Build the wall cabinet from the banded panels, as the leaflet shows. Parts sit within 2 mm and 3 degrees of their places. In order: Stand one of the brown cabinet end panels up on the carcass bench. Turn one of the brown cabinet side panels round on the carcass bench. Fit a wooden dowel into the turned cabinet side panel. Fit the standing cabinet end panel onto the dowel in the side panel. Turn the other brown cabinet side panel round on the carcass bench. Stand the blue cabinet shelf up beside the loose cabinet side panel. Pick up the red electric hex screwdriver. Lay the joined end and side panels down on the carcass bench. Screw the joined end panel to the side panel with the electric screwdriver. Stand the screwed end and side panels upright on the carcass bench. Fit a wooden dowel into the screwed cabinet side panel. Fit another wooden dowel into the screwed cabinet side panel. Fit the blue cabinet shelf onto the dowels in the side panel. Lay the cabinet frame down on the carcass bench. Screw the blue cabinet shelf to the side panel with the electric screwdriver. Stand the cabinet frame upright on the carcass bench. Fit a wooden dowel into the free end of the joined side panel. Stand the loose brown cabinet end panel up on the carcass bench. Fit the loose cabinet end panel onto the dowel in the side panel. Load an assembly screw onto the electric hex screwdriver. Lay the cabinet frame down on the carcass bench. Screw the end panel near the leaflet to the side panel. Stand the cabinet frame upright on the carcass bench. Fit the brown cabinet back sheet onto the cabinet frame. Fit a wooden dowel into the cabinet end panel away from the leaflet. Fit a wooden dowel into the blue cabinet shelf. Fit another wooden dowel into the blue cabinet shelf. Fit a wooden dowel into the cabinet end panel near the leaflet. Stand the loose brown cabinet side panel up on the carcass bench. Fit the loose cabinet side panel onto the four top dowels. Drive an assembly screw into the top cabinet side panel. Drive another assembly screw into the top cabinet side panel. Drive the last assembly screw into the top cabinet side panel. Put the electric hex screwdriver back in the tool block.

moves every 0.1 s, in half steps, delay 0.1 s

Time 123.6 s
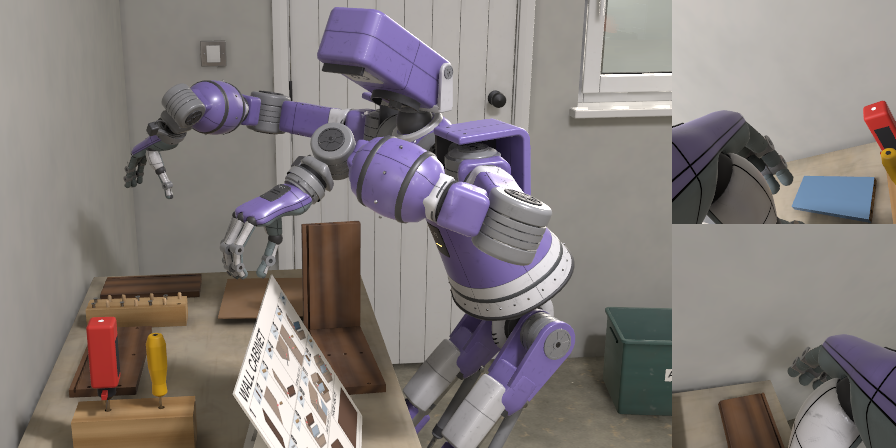C517 R398629730497600501424497564096t515481620i521612621m504613622r487613618e460596774 L466619574479597486579526556034t515478624i521429625m504429625r487429621e562600564

hold
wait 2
B501502502
B504505506
B507509510
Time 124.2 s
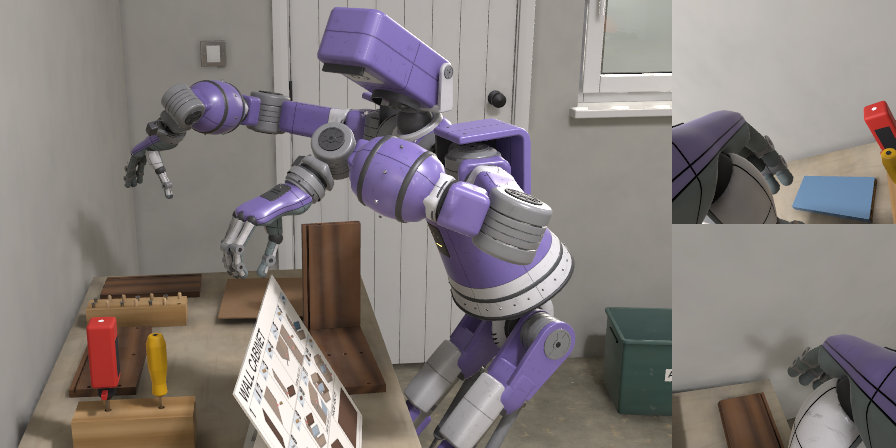C517 R398629729498600501424497564096t515481620i521612621m504613622r487613618e460596774 L466619573479597485579526556034t515478624i521429625m504429625r487429621e562600564

B509514514
B511518518
B513521522
B515524525
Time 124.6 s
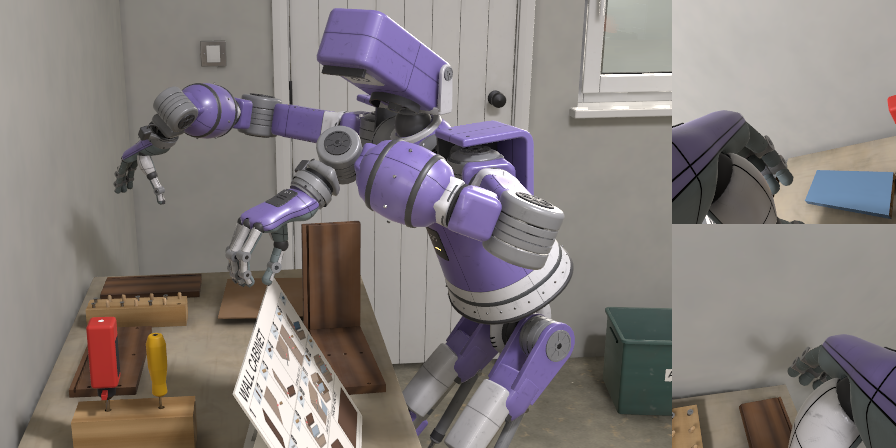C517 R395629716498600501421497561096t515481620i521612621m504613622r487613618e455596763 L470619563479597485576526559034t515478624i521429625m504429625r487429621e566600557

B518527528
B519529531
B521532534
B522534536
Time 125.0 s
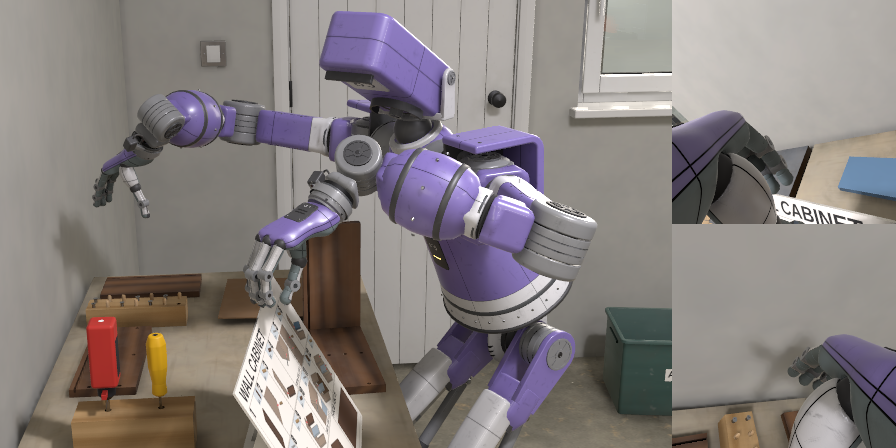C517 R391629688497600501416497554096t515481620i521612621m504613622r487613618e447596740 L478619542481597483571526565034t515478624i521429625m504429625r487429621e575600545

B522536537
B523537539
B524539540
B524538539
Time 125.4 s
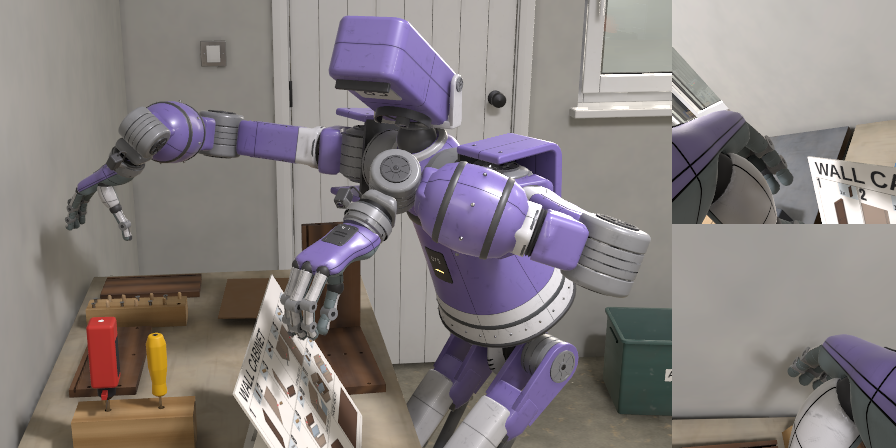C517 R389629650497600501410497544096t515481620i521612621m504613622r487613618e439596708 L493619515483597481563526573034t515478624i521429625m504429625r487429621e589600529

B524538540
B524539541
B524538539
B523536538
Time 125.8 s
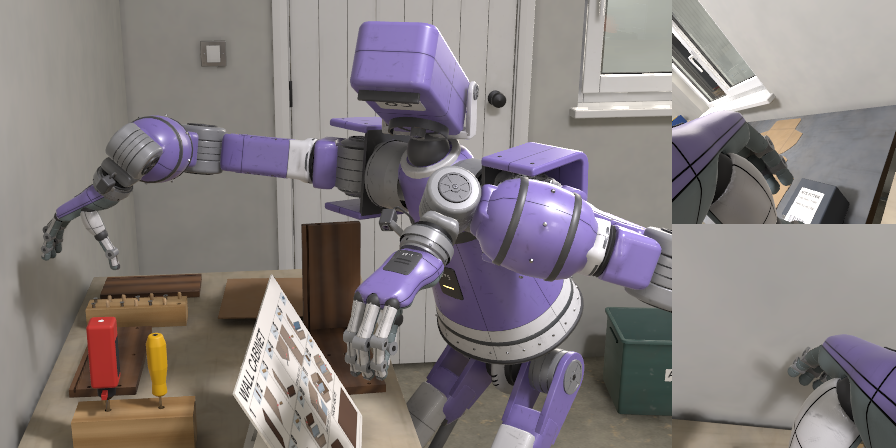C517 R392629609497600501406497533096t515481620i521612621m504613622r487613618e434596673 L512619488485597479554526580034t515478624i521429625m504429625r487429621e605600514

B522535537
B521534535
B520531532
B518528529
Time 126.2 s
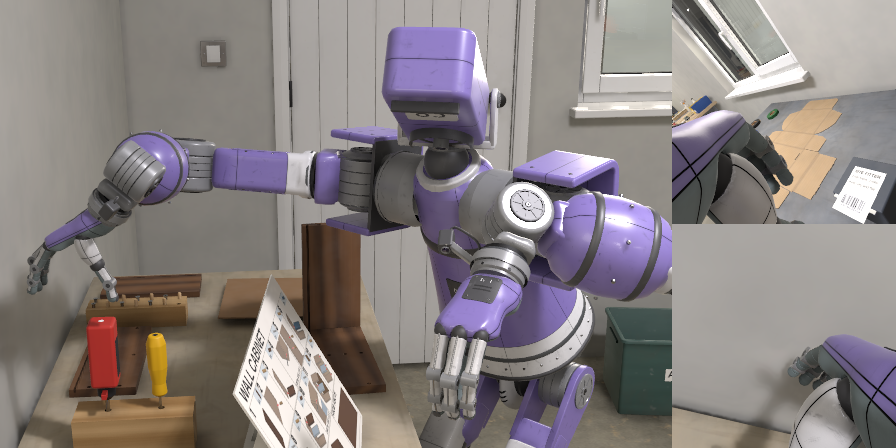C517 R399629572497600500402497522096t515481620i521612621m504613622r487613618e434596641 L532619466488597477544526586034t515478624i521429625m504429625r487429621e622600502

B517525527
B514522524
B512518520
B510516517
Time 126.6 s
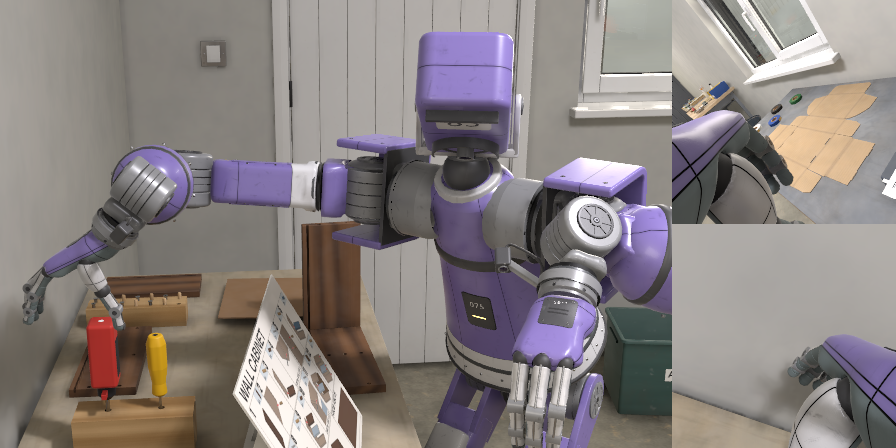C517 R407629546497600500401497514096t515481620i521612621m504613622r487613618e436596617 L549619451490597477537525589034t515478624i521429625m504429625r487429621e635600495

B508512512
R500500500 B505508508
B503504504
hold
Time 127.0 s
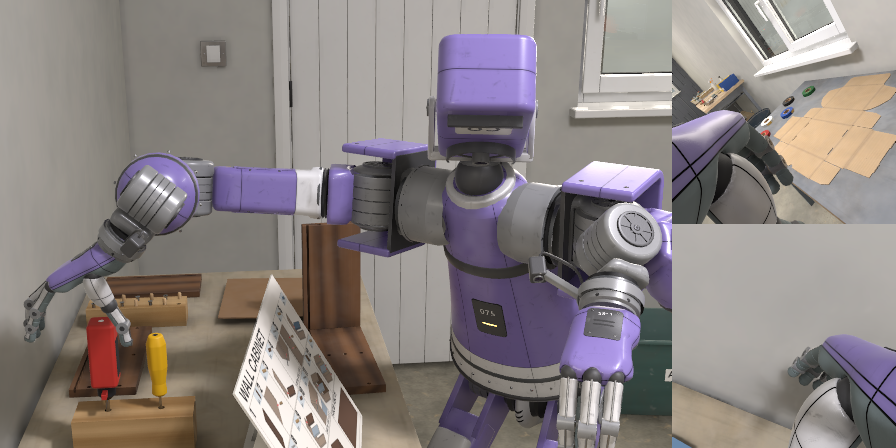C517 R412629533497600500400497509096t515481620i521612621m504613622r487613618e438596606 L557619444491597476533526591034t515478624i521429625m504429625r487429621e642600491

hold
hold
hold
R500504500
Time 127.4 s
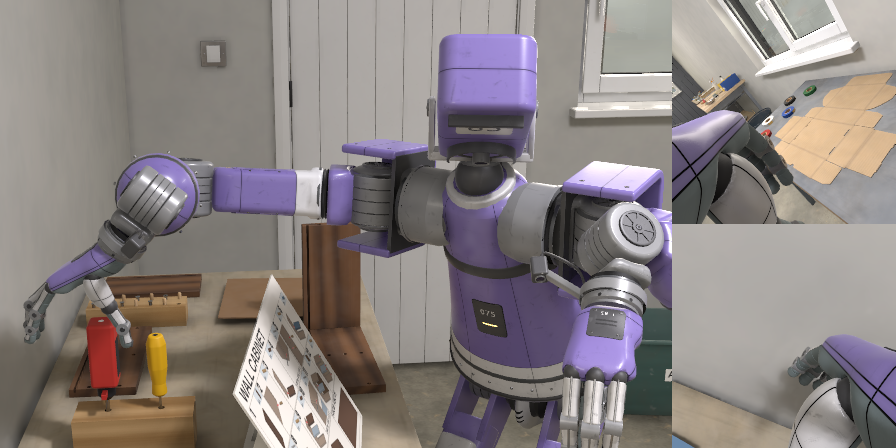C517 R412629533497600500400497509096t515481620i521612621m504613622r487613618e438596605 L557619444491597476533526591034t515478624i521429625m504429625r487429621e642600491

R502520498
R506542497
R507568495
R507586495500498500500
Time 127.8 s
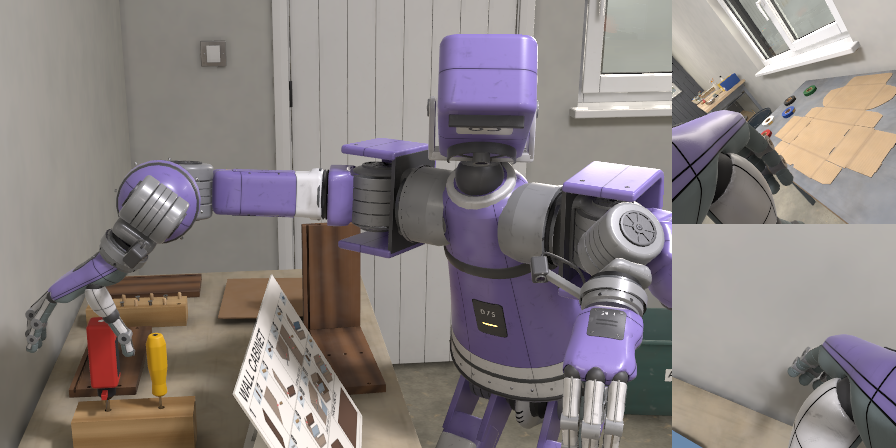C517 R413634533497600500400497509096t515481620i521612621m504613622r487613618e438598605 L557619444491597476533526591034t515478624i521429625m504429625r487429621e642600491

R507596495
R508594497e501530496
R506590497e501526496
R504582497e502526498
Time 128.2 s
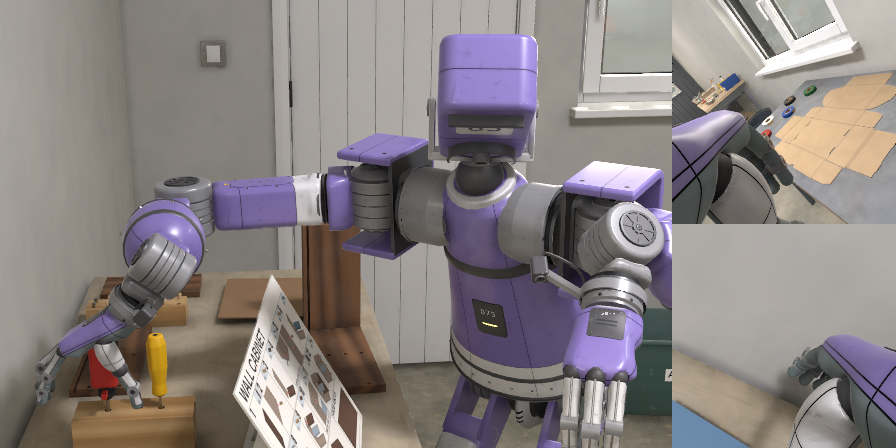C517 R415654532497600500400497508096t515481620i521612621m504613622r487613618e438605605 L557619444491597476533526591034t515478624i521429625m504429625r487429621e642600491

R502562500
R500544500
R500522500
hold
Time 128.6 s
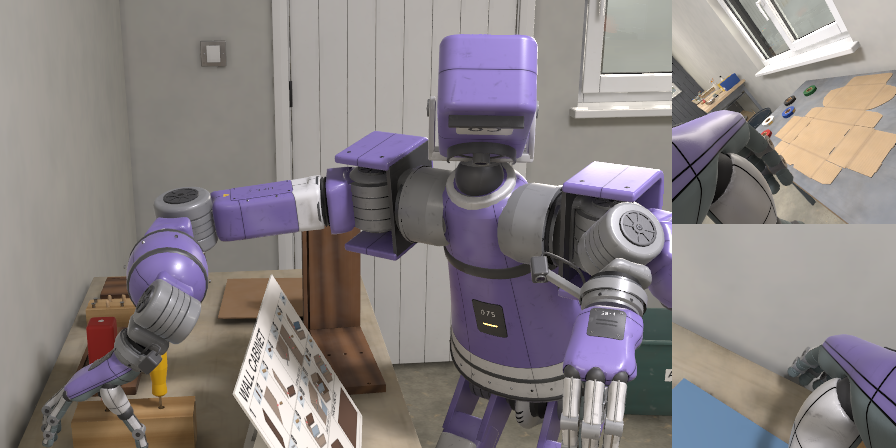C517 R415668531497600500400497508096t515481620i521612621m504613622r487613618e438610604 L557619444491597476533526591034t515478624i521429625m504429625r487429621e642600491

hold
R498516500t500499499i500501499m500501499r500501499
R498530500
R500536500
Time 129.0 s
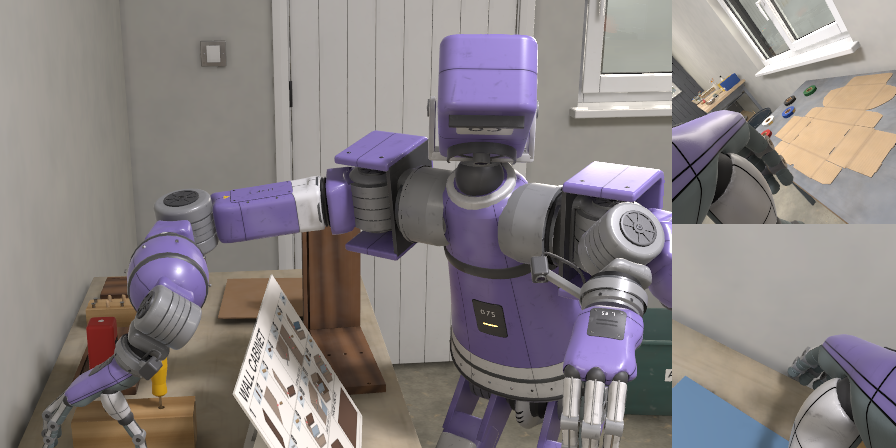C517 R415670531497600500400497508096t515481619i521612620m504613622r487613618e438611604 L557619444491597476533526591034t515478624i521429625m504429625r487429621e642600491

R502538500
R502540500
R500540500
R500538500
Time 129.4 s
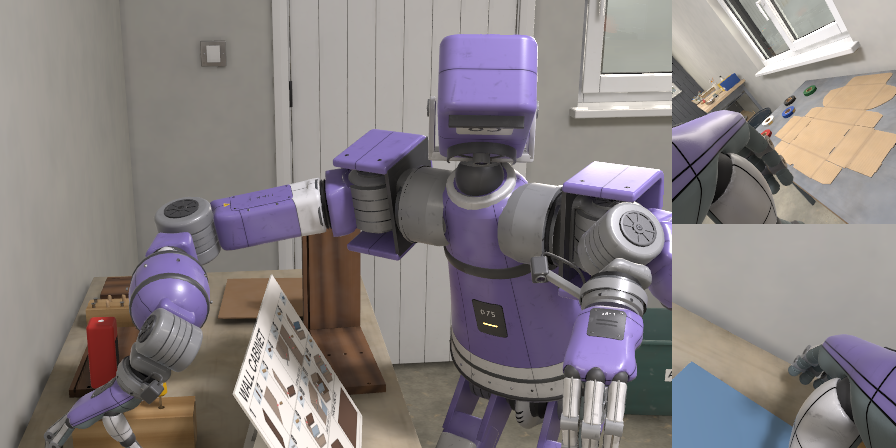C517 R415679531497600500400497508096t515481619i521613620m504614621r487614617e439615603 L557619444491597476533526591034t515478624i521429625m504429625r487429621e642600491

R500538500e503510492
R500538500500498500500
R500536500
R500532500
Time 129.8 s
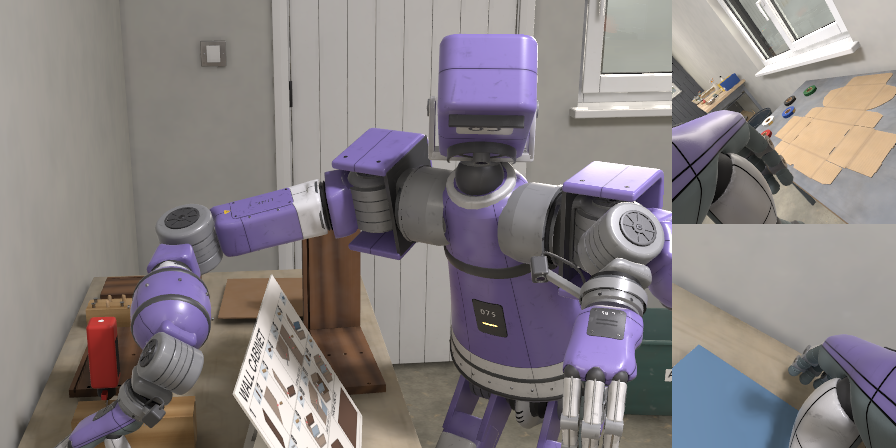C517 R415687531497600500400497508096t515481619i521613620m504614621r487614617e440618602 L557619444491597476533526591034t515478624i521429625m504429625r487429621e642600491

R500530500
R500526500
R500522500
R500514500
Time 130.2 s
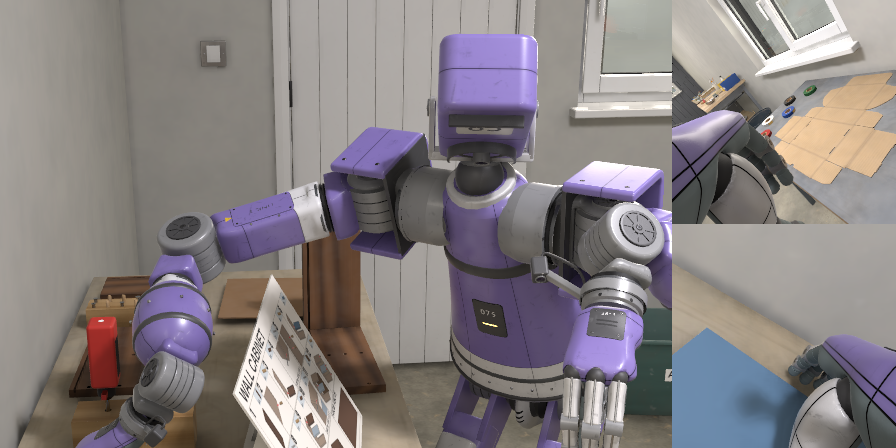C517 R415694531497600500400497507096t515481619i521613620m504614621r487614617e441621601 L557619444491597476533526591034t515478624i521429625m504429625r487429621e642600491

hold
hold
hold
R500502500t500501501i500501500m500501500r500498502
R500504500t500509503i500495502m500497501
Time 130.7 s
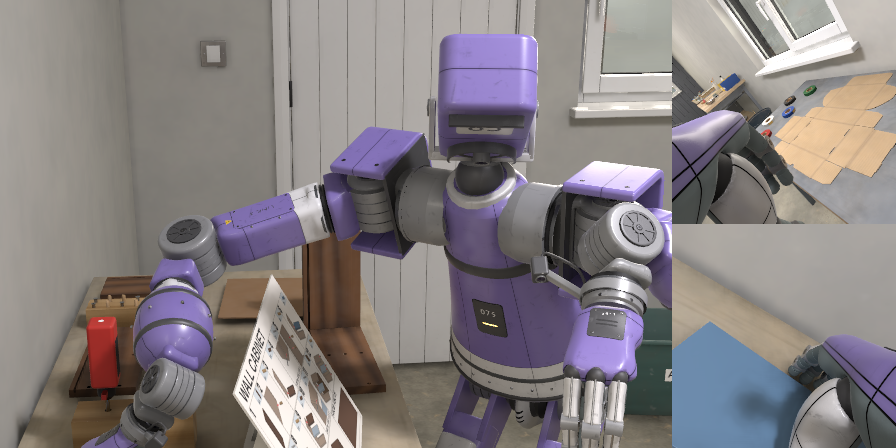C517 R415696531497600500400497507096t515481619i521613620m504614621r487614617e441622600 L557619444491597476533526591034t515478624i521429625m504429625r487429621e642600491

R500508500502502500500t500501501i500498501m500498501r500498501
R500508500t500508503i500495502m500497501
R500508498t500521504i500489503m500494501
R502512500t501533504i499482504m500490501
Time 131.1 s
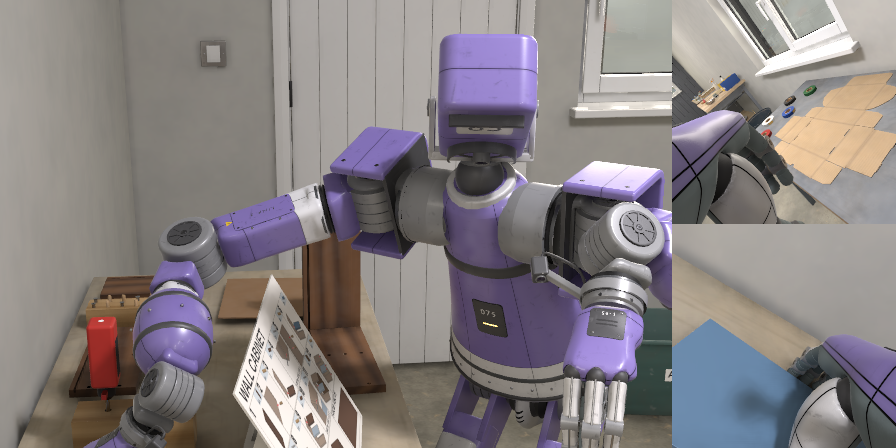C517 R415697531498600501400498508096t514485621i521609622m504611622r487612619e441622600 L557619444491597476533526591034t515478624i521429625m504429625r487429621e642600491

R498500502t502528504i499488503m500494501r500496503
Rt502516503i500495502m500500501
Rt500511502i500495502r500496502
Ri500493503m500498501r500497501
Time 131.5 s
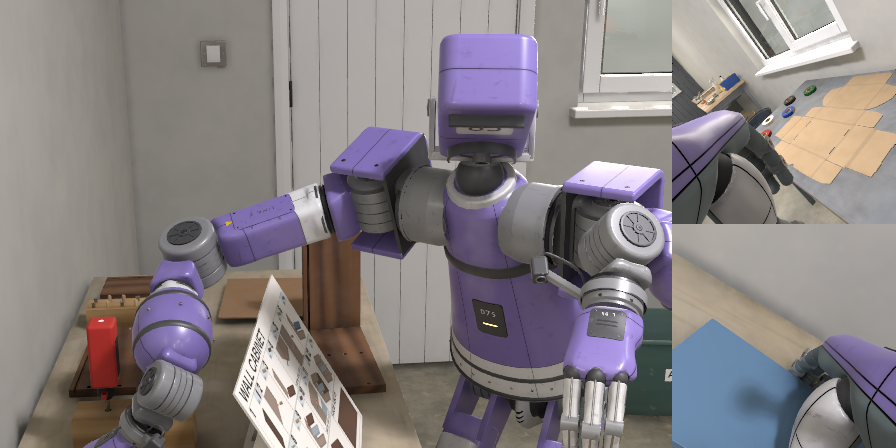C517 R415697531499600501400499508096t514489622i521607622m504608623r487608621e441622600 L557619444491597476533526591034t515478624i521429625m504429625r487429621e642600491

Rt500512503i500492503r500498500
Ri500491503m500497501r500497501
Rt500518503i500489503m500496501r500497501
Rt500525503i499485503m500494501r500496501
R502504502
Rt500526503i499484503m500494501
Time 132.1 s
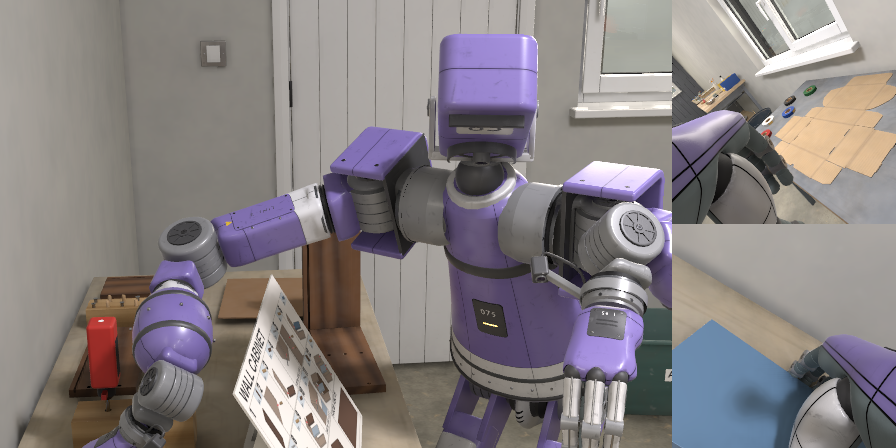C517 R415697531498600501400498508096t514489622i521606623m504606624r487606622e441622600 L557619444491597476533526591034t515478624i521429625m504429625r487429621e642600491

Ri500484504
hold
Rr501496501
R500502500
R500498500
R500492500
R498488502
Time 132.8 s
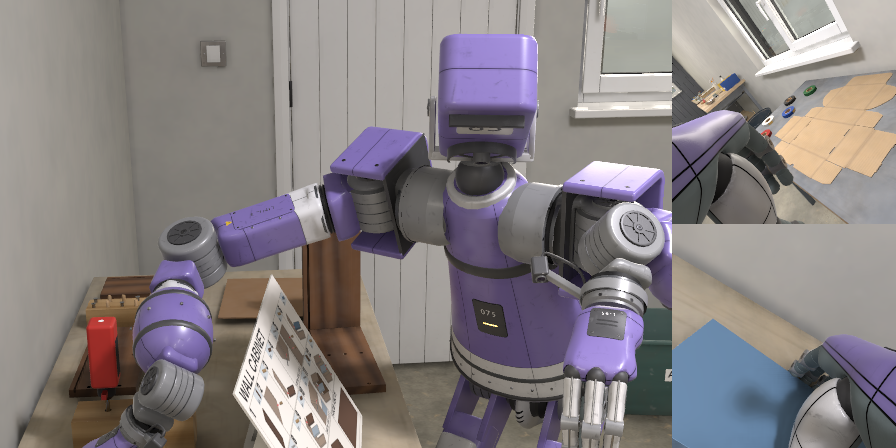C517 R415696531498600501400498508096t515491623i521608623m504608624r488607621e441622600 L557619444491597476533526591034t515478624i521429625m504429625r487429621e642600491

R500486500
Rt498523502i499481504m500492501r500494502
R500494500
hold
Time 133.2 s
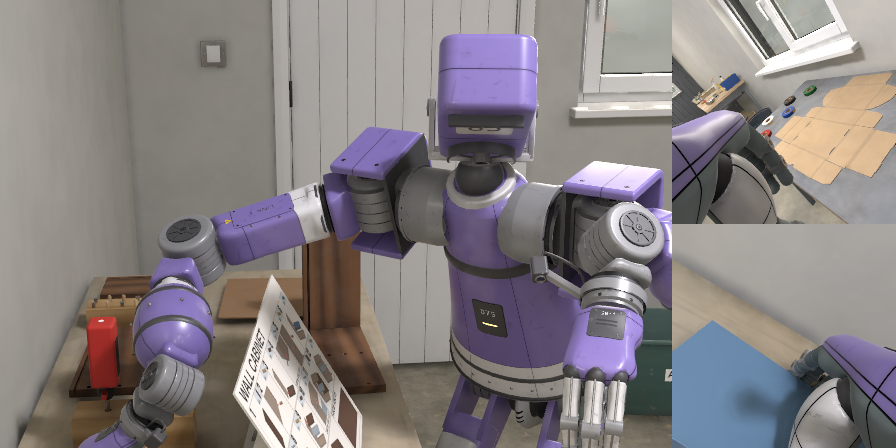C517 R415694531498600501400497508096t515491623i521608623m504608624r488608621e441621600 L557619444491597476533526591034t515478624i521429625m504429625r487429621e642600491

R500498500
R500494500
R500480500
R500460500t497523502
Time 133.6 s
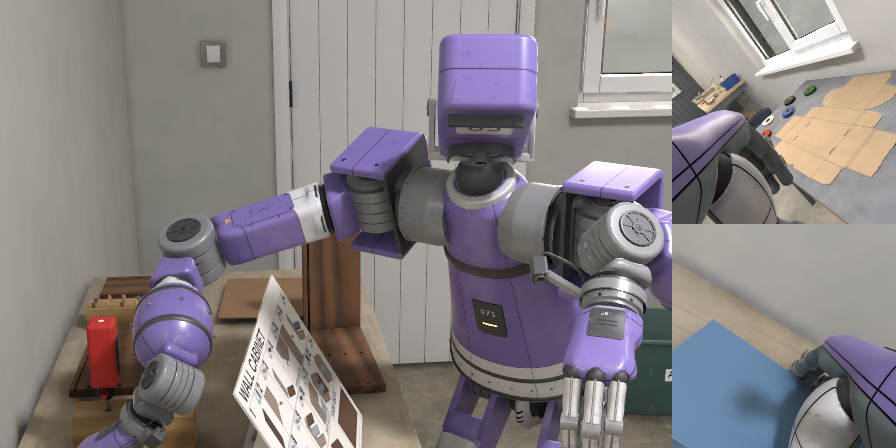C517 R415694531497600501400497508096t515491623i521608622m504608624r487608622e441621601 L557619444491597476533526591034t515478624i521429625m504429625r487429621e642600491

R502440500
R500424500
R500414500e491462511
R500412500e493460507
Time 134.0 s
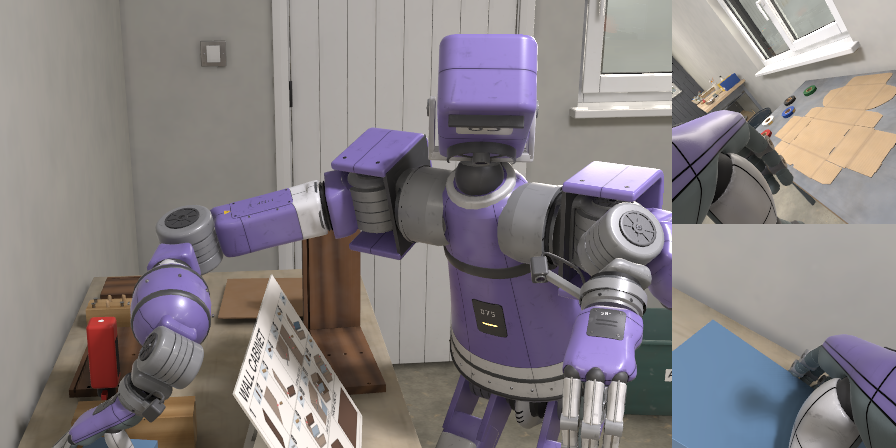C517 R415682531497600501400497508096t514491623i521608622m504608624r487608622e439617603 L557619444491597476533526591034t515478624i521429625m504429625r487429621e642600491

R498410500500498502500e495464507
R494410503503496504500e495466509
R485408508508492511500t496522502i500480504m501492501r501493502e496464513
R476416513510486517500
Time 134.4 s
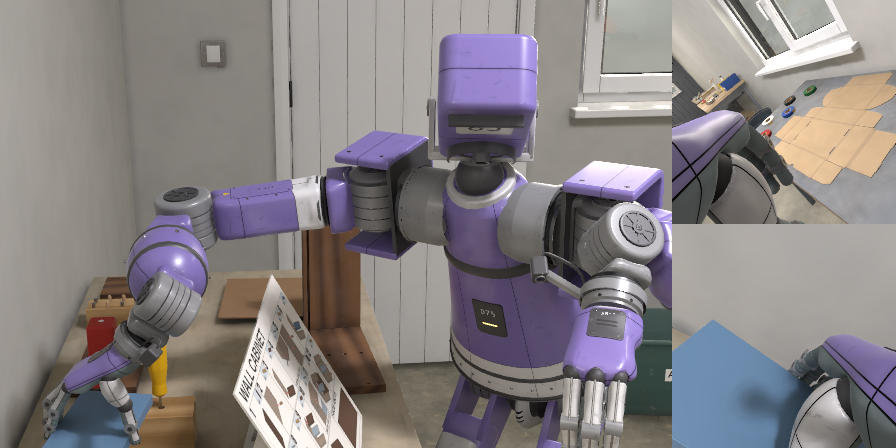C517 R414662532496600501400496507096t514491623i521608622m504608624r487608622e438608605 L557619444491597476533526591034t515478624i521429625m504429625r487429621e642600491

R468426516515480522500
R464442519517478524500
R462444521516478526500
R462444521516478526500t499523502
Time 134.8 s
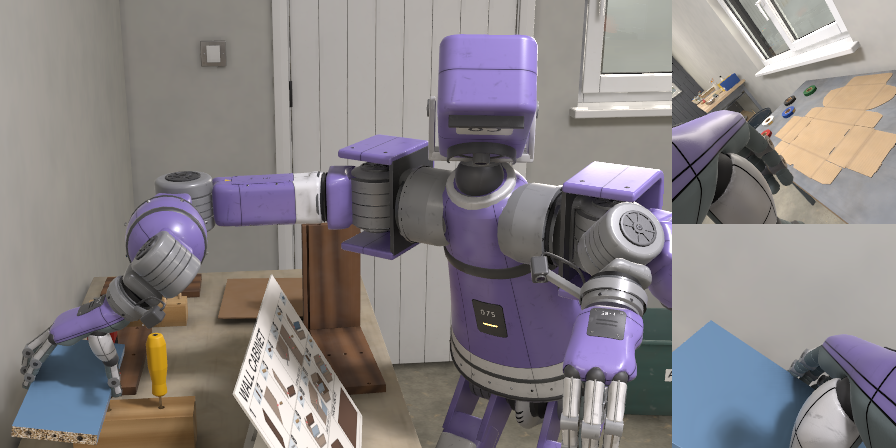C517 R407646535479597510402480492096t512490623i521607623m505608624r488608622e438603609 L557619444491597476533526591034t515478624i521429625m504429625r487429621e642600491

R462446521516478526500
R467450523515478524500
R469452526518478526500t500523503
R474458530520480526500
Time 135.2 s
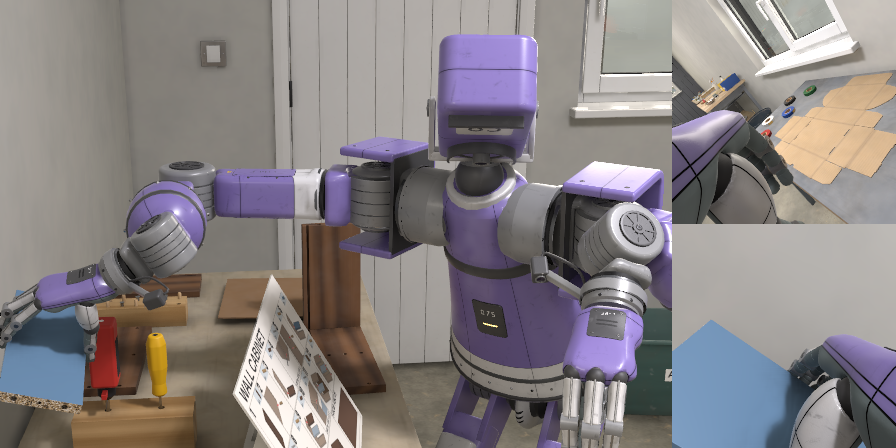C517 R398634541459590516411464473096t513490623i522607623m505608624r488608622e438600616 L557619444491597476533526591034t515478624i521429625m504429625r487429621e642600491

R478466531518480526500
R482470535518480526500
R487476538520482526500
R489484540521482523500
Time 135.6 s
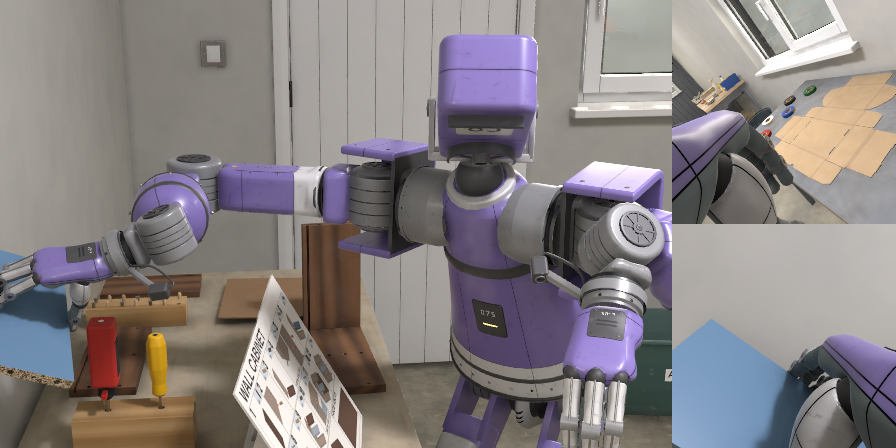C517 R392625548439577519425453453096t513489623i522606623m505607624r488607622e440600626 L557619444491597476533526591034t515478624i521429625m504429625r487429621e642600491

R491486541521482523500
R492486543520482526500
R492486543520482526500
R492486543522482525500
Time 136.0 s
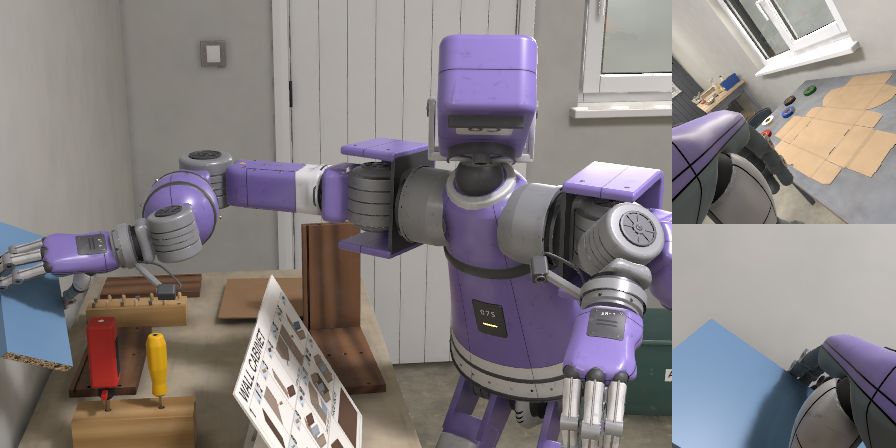C517 R389621557423561521442449436096t514489623i522606623m505607624r488607622e443601638 L557619444491597476533526591034t515478624i521429625m504429625r487429621e642600491

R492486543521484523500t500524503i499483504m499494501r499494501
R492486543521484523500
R492486543520482526500
R490486544520482526500e542508559 Le500500502
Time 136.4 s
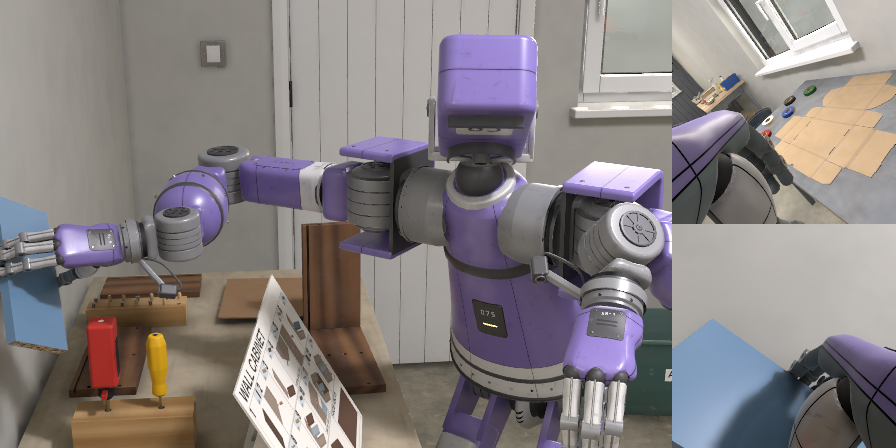C517 R387618566411541518462451421096t515489623i521607623m504607624r487606622e450602652 L557619444491597476533526591034t515478624i521429625m504429625r487429621e642600491

R490486546521482523500
R490486546522482525500t497524503i500482504r501495501
R490486546522482525500
R490488546521484523500
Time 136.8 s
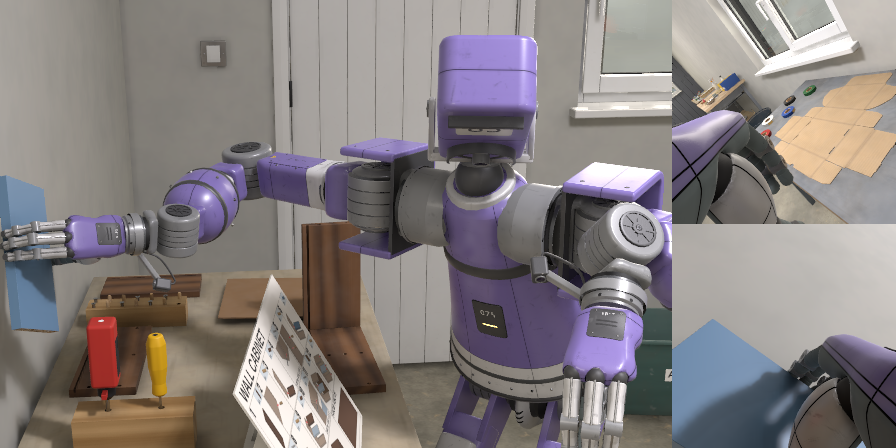C517 R384614576403520510483460410096t516489623i521607623m504607624r487606622e460603664 L557619444491597476533526591034t515478624i521429625m504429625r487429621e642600491

R492490545524488525500
R495492541527494525500t496524503
R499492538529500522500
R504496534529506520500
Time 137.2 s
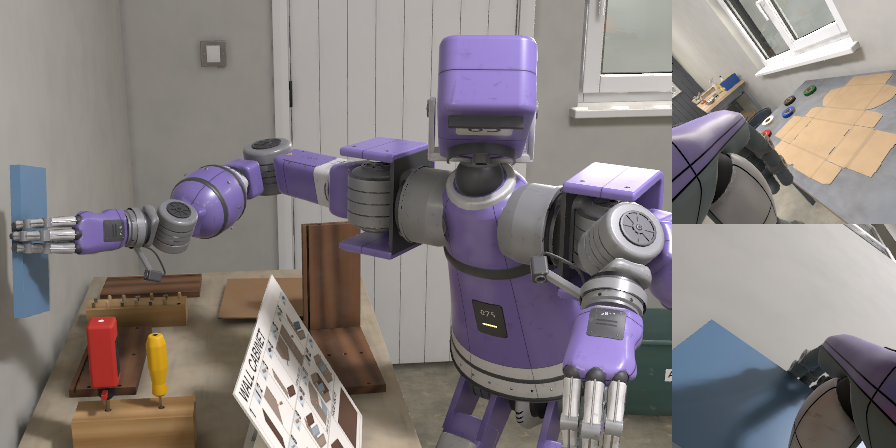C517 R383611585400501503497475403096t515489623i522607623m504607624r488606622e469603672 L557619444491597476533526591034t515478624i521429625m504429625r487429621e642600491

R508500527526514517500
R509502525526518517500e507488505
R511502523528518516500e504492501
R511504521528518516500e502488502
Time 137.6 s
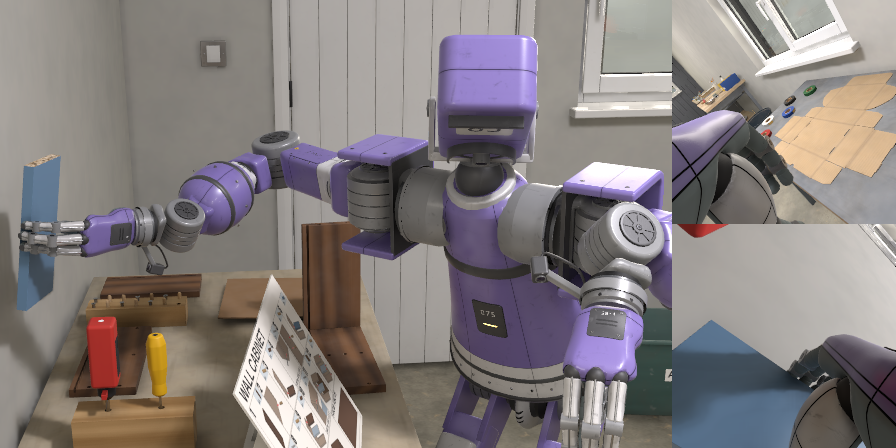C517 R384610592402485510491497400096t514489623i522607623m504607624r488606622e472600674 L557619444491597476533526591034t515478624i521429625m504429625r487429621e642600491

R511504523528520514500
R511502523528520516500
R511504523528520516500t496523502i499481504m501495500r500494502
R509504521524516515500
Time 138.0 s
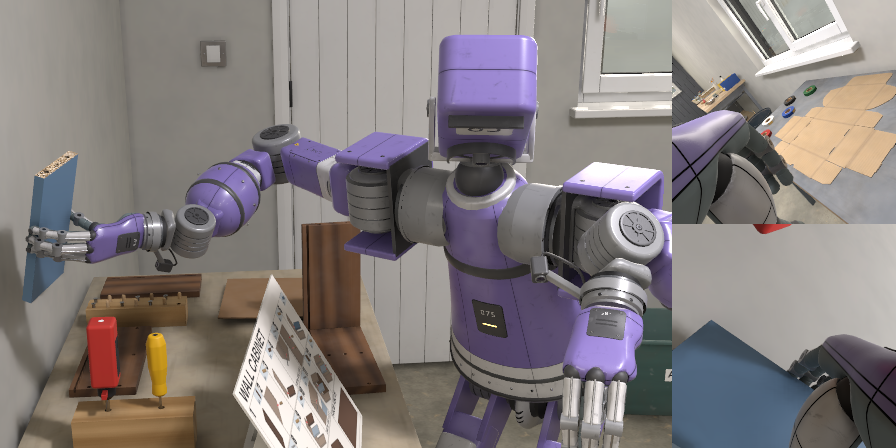C517 R387611598406470519476516404096t514489623i522607623m504607624r488606622e473598674 L557619444491597476533526591034t515478624i521429625m504429625r487429621e642600491

R504502512511508507500
hold
R500498498500500500500t498521502m500493501r500492502
hold
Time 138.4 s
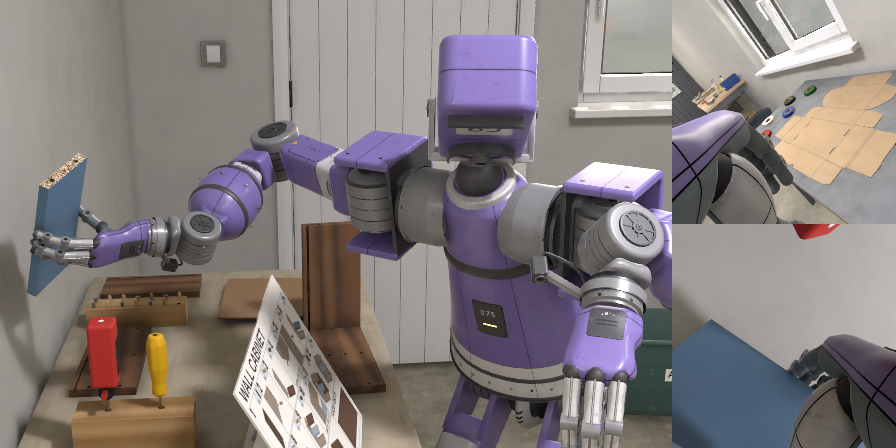C517 R388611601410462522468525409096t513490623i522607623m505608623r488607622e472596674 L557619444491597476533526591034t515478624i521429625m504429625r487429621e642600491

hold
R506500511511508507500
R509502521524516515500
R509504525528520516500
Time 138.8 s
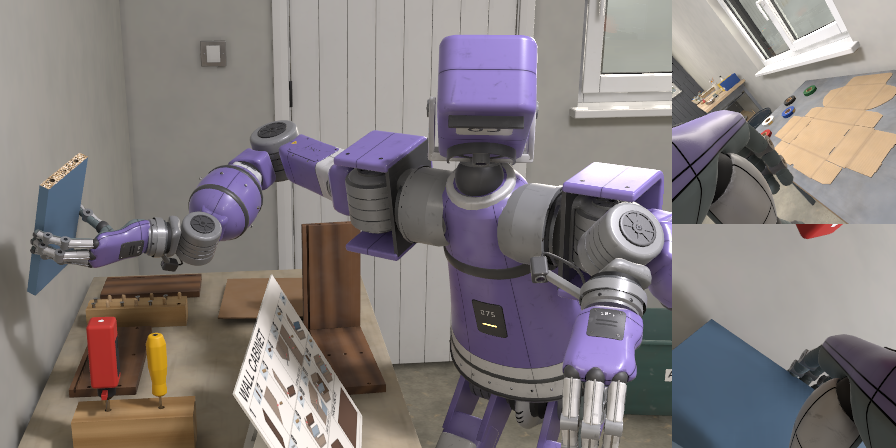C517 R389611602411459523465527410096t514490623i522607623m505608623r488607622e472596674 L557619444491597476533526591034t515478624i521429625m504429625r487429621e642600491

R509504525528520516500
R509504525528518516500
R509504525528518516500
R509504525526520515500
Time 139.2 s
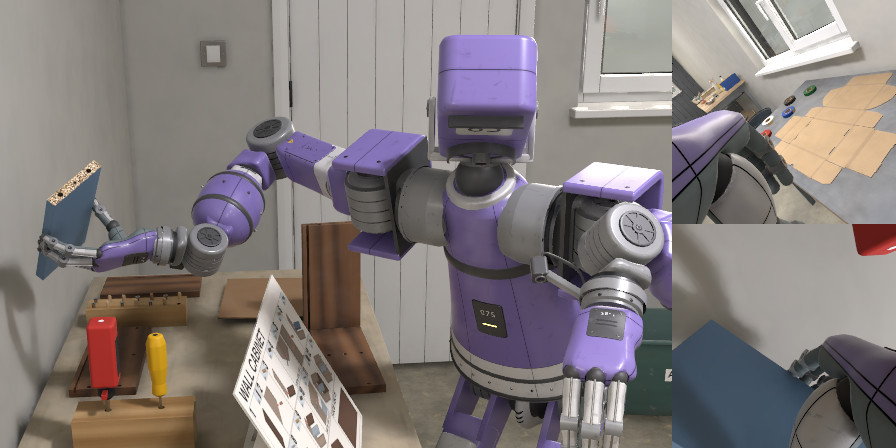C517 R391611607421444524448540424096t514490623i522607623m505608623r488607622e471595673 L557619444491597476533526591034t515478624i521429625m504429625r487429621e642600491

R509504525526520515500
R509502525528518516500e496504497
R510502527528518516500
R510502527528520516500
